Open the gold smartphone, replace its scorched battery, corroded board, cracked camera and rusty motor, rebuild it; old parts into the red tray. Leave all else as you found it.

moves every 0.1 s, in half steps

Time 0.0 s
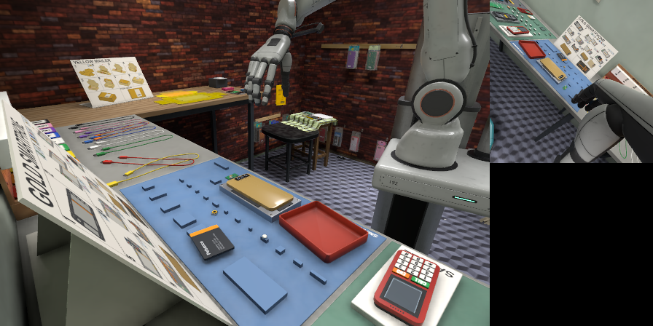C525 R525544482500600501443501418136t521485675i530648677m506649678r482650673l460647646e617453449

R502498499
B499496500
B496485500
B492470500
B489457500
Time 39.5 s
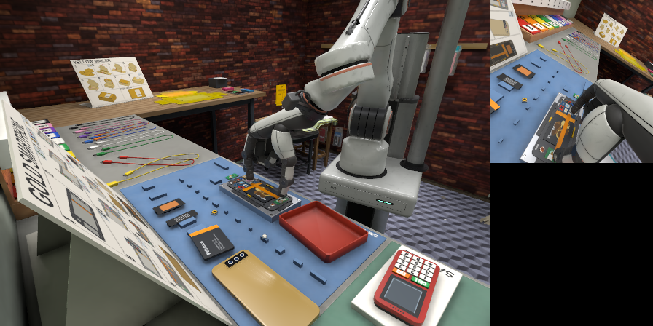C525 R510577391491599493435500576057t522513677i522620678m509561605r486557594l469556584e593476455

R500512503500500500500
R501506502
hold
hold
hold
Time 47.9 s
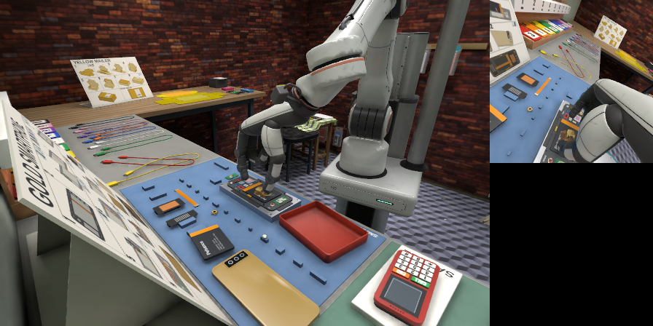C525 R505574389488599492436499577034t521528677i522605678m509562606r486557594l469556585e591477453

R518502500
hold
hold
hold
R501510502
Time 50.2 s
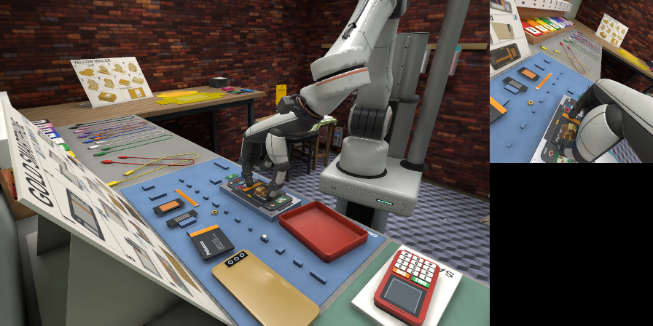C525 R507578388489599491435499576030t521530677i522602678m509561603r486557591l470556582e591477452

Rm500500495r500500496l501501496
Rm500500495r500500496l501501496
R501500502m500500496r500500496
R501498502m500500496r500501496l500501497
R500494503m500500496r500501496l500501497
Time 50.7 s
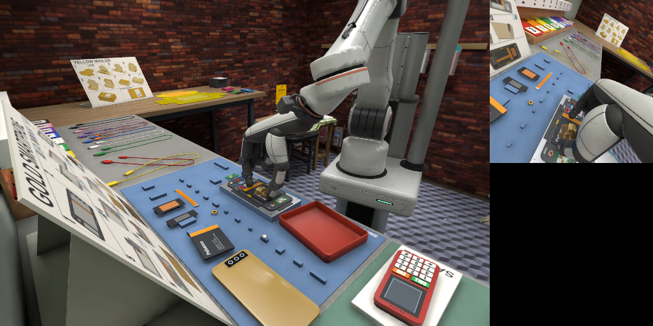C525 R507578388489599491435500576030t521531677i521602678m509561595r486557585l470557577e591477452

R500486503m500500496r499501496l500501497
R501478502m500500496r499501496l500501497
R500480500
R500490500m500502498r500502498l500501498
hold
Rm500502498r500502499
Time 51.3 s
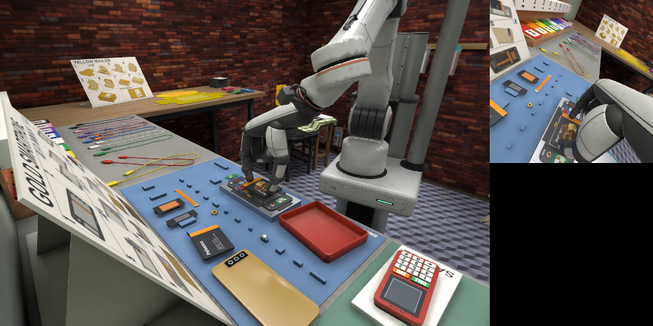C525 R507575388489599491435500576031t521530677i521602678m509562590r486559580l469559573e592476453

hold
R509498495500502500500
R521498482500504500500
R538498464500506500500
R555500450500508500500
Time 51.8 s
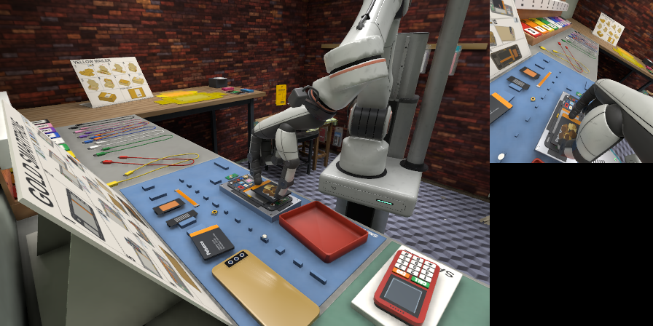C525 R513574383488599491438500579031t521530677i521602678m509564589r486560580l469559572e592477451

R567500440500510500500
R574500436499510498500
R573498434499508498500
R571498436499508498500
R562504444500508497500
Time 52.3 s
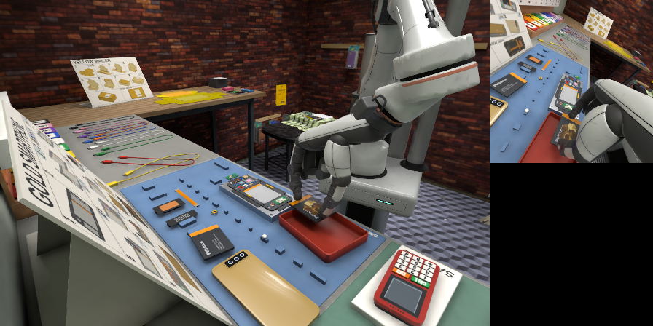C525 R532575365487599493446499584031t521530677i521602678m509564589r486560580l469559572e593480439

R545512461500508497500
R526520478499506498500
R509526492
R501524502
R498518504
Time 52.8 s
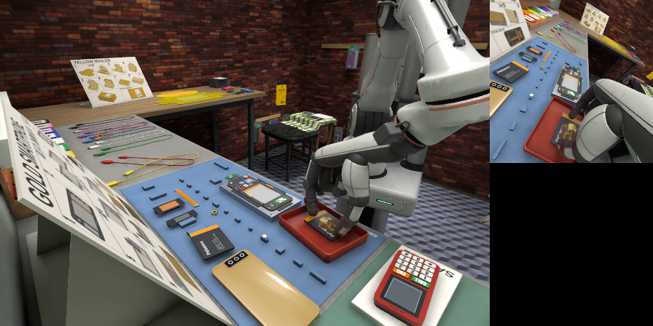C525 R537581360487599493449499586031t521530677i521602678m509564589r486560580l469559572e593483432

R500508503
R500502503
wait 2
Rr499501500
Rt500510498i501490498m500499504r500500502l501499502
Rt500504499i501497499m500499508r500499505l501499505
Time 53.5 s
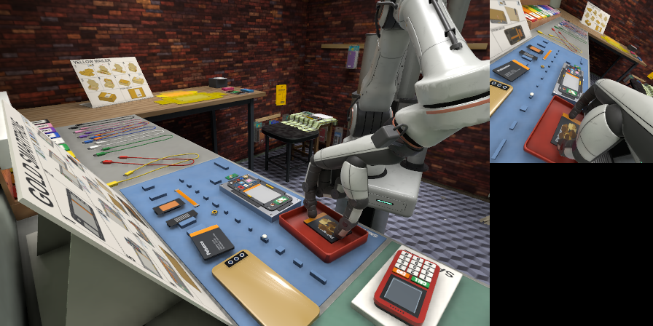C525 R537582360487599493449500586031t521530677i521602678m509563591r486560581l469559574e593483432

Rt500499500i500502500m500498514r500497511l502496508
Rt500498500m500498511r500498506l501497509
Ri500502500m500500503
Rt500498500m500501503r500500503
R500494503l500500502
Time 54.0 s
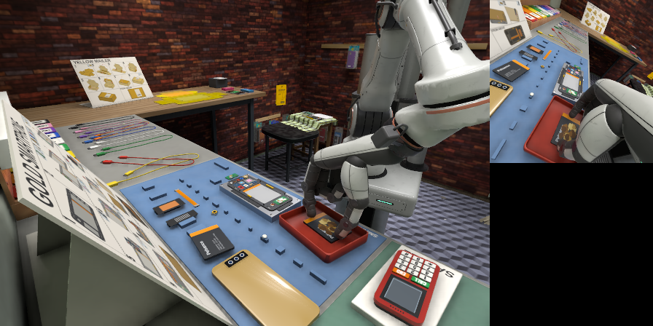C525 R537582360487599493449499586034t521529677i522605678m509562603r486558591l470555584e593483432

R500488503
R501476502r500500503
R501468502
R500476503
hold
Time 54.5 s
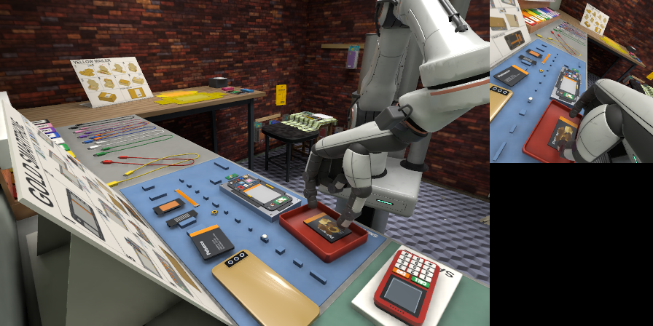C525 R537576360487599493449500586034t521528677i522605678m509562605r486558594l470555585e593482434

hold
hold
R498492501
R500486500
R501488502
hold
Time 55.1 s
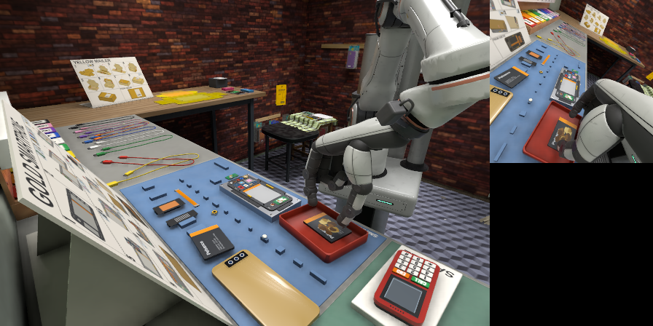C525 R537574360487599493449499586034t521528677i522605678m509562605r486558594l470555585e593482434

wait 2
Rt500499500i500502500
Rt500490502i499512502
Rt500474502i499528502
Rt500467500i500532499
Rt500468497i501528496
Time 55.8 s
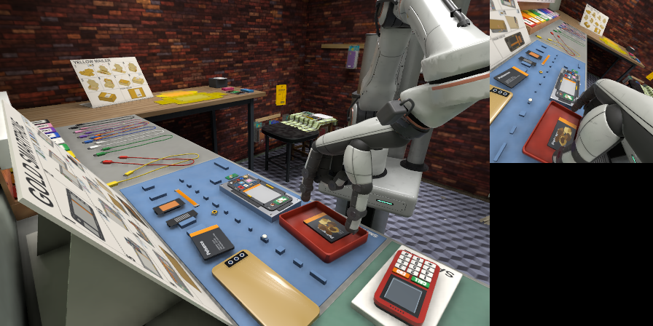C525 R537574360487599493449499586072t521504679i521632680m509562605r486558594l470555585e593482434

Ri501516496
hold
hold
hold
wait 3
R498498504t500507501i500499500
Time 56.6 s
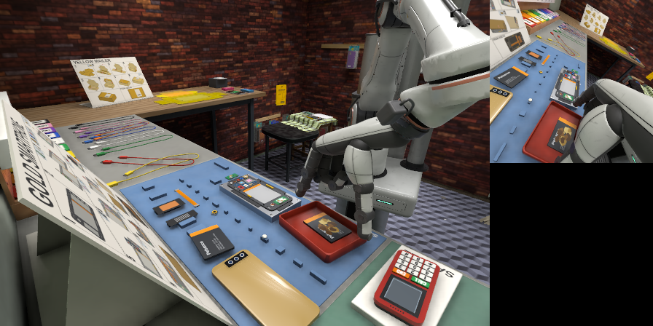C525 R537574360487599493449499586096t521485675i522643678m509562605r486558594l470555585e593482434

R497496505t500512501i500494500
R495496510499498498500t500516501i500491500
R492496512t500513500i500492499
R491498513500498500500t500513500i500491499
R491498513t500513500i500489500
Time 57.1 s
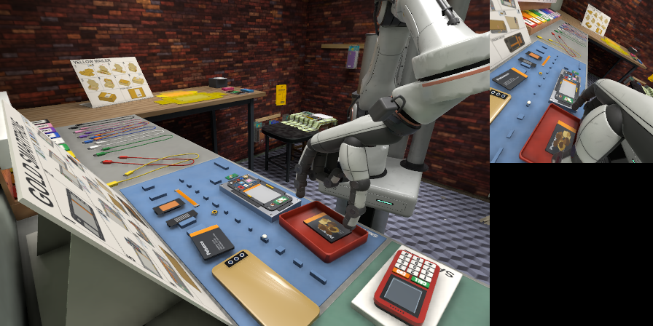C525 R536574362488599493447500585067t521507676i522628678m509562605r486558594l470555585e593481436

R491498513t500513500i500488500
R489498515t500511500i499488500
R491498513500498500500t500509495i500489495
R491498513t500509489i500488487
R492498515t501508485i502488480
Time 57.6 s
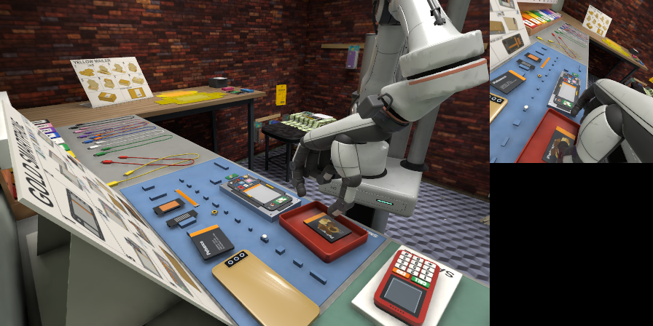C525 R533574366488599492447500585037t522526669i522606668m509562605r486558594l470555585e593480439

R492500515t500504490i502489484
R491498513502498499500t501504490i502490492
R491498513t501509492i501490498
R491498513t502512494i501490500
R491498513i500495500
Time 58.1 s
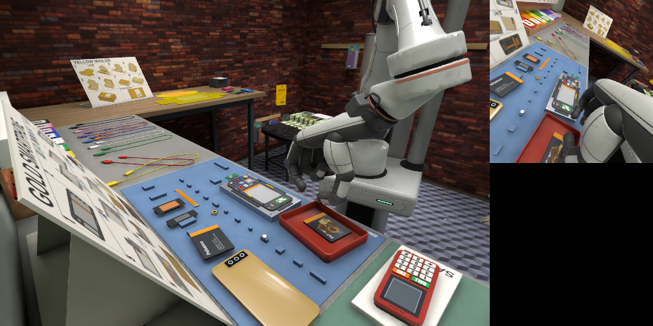C525 R531574369489599493446500584019t523536655i524591656m509562605r486558594l470555585e593480441

R491498513500498500500t501506500i500496500
R492500515t500502500
R492498515t500501500i500498500
R491498513t500502500
R491498513500498500500t500504500
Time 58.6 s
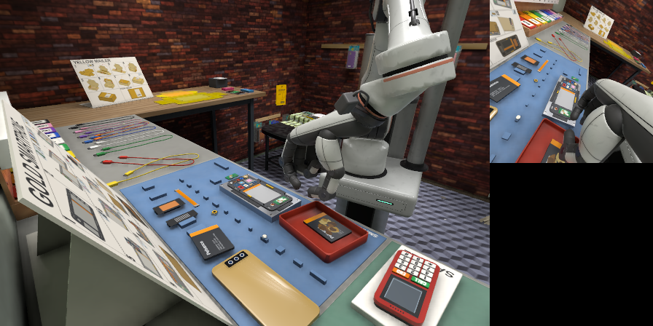C525 R528574372489599493445500583011t524543655i525588657m509562605r486558594l470555585e593479443

R491500513t501503499i501496498r500500499l501500499
R492498515t500501500i500499500r500499500l501500500
R491500513t500502499i500497499r500500499l500500499
R491500513500498500500t501507497i501493497m500500496r500500496l500501497
R491502513t500501500i500501500m500500501r499500500l500500501
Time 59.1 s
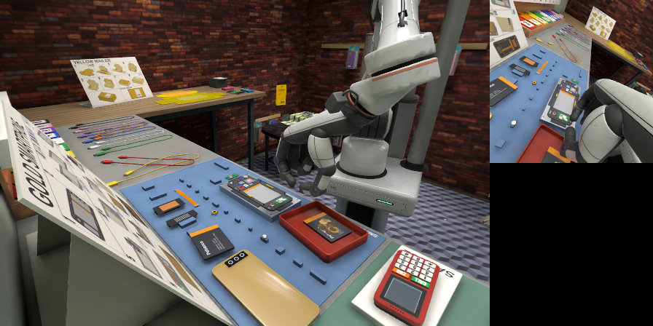C525 R525574376490599493444500583002t525549652i526582654m509562603r486557591l470556582e593478446

R493502514r500500502
R492502512l500500502
R492502512502498499500
R492504512
R492506512
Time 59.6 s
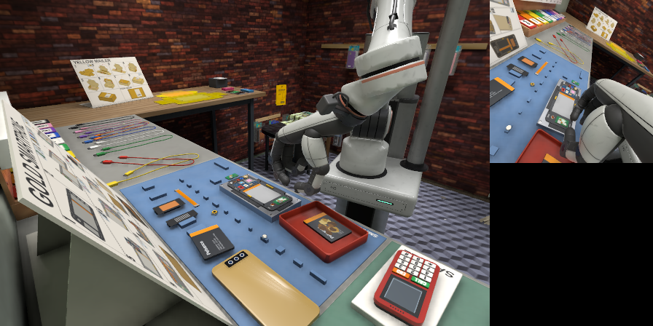C525 R523576379490599493443500582007t525547654i525587656m509562606r486557594l469556585e593478447

R492508512
R494508511500498500500
R495508510
R497510508
R495512507
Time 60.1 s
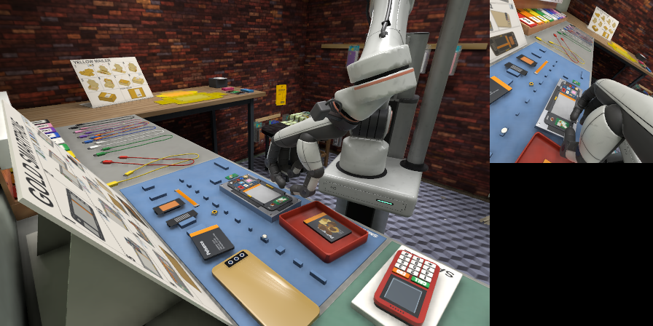C525 R522579381491599493442500581007t524547654i525587656m509562606r486557594l469556585e593477448

R497512505500498500500
R498510504
R500506503
R501504502
R501502502
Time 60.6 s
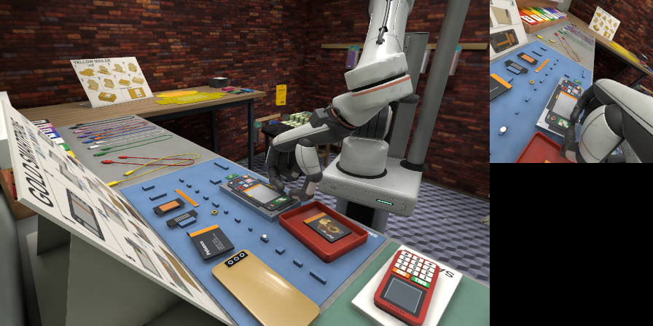C525 R521581381491599493441500581007t524547654i525587656m509562606r486557594l469556585e592478448

hold
hold
R490510501
R483520502
R486520502
R496512501
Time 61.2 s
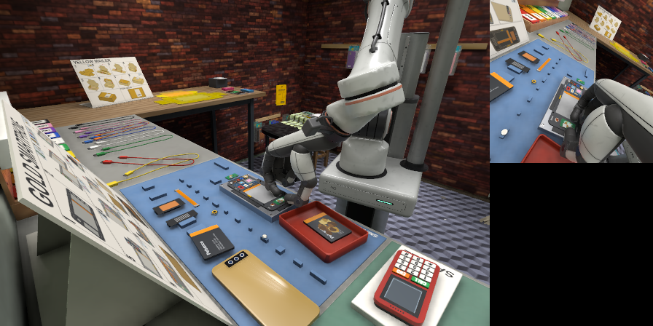C525 R519584381491599493441500581007t524547654i525587656m509562606r486557594l469556585e591478446

hold
Rt500499501
Ri499501501
Rt500499502
Rt500502501i500499501
Rt500504501i500496501
hold
Rt500503501i500496501
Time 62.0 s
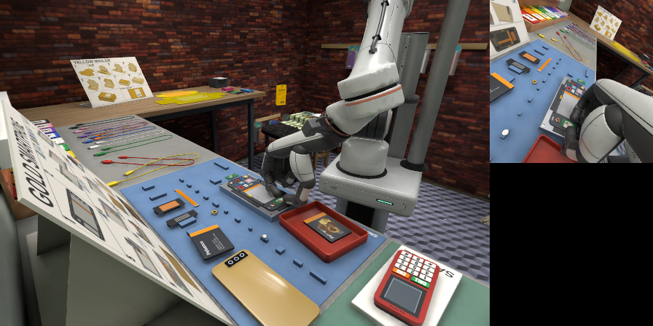C525 R519584381490599493441500581002t524549654i525584656m509562606r486557594l469556585e591478446

Rt500498500i500496500
Rt500499500i500499500
Rt501502499i501498499m500500497r500500497l501500498
Rt501504498i501497498m500499495r500500496l501501496
Rr500500496
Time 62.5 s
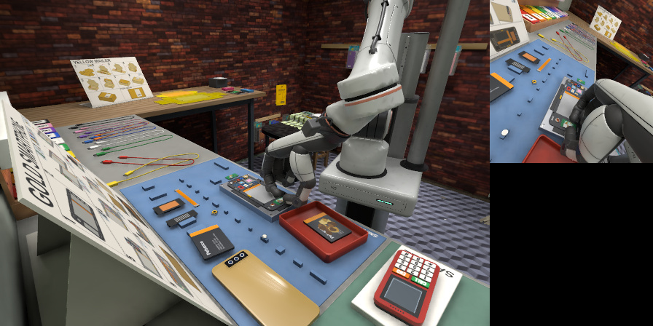C525 R519585381490599493441500581002t525549654i526583656m509561602r486557591l470556582e591478446

R500502503t500504499m500500495r500500496l501501496
R498500501i500496499m500500495r500500496l501501497
R498496501m500500496r500500496l501501497
R498492501m500500496r499501496l500501497
R500484503t501505498m500500496r499501496l500500497
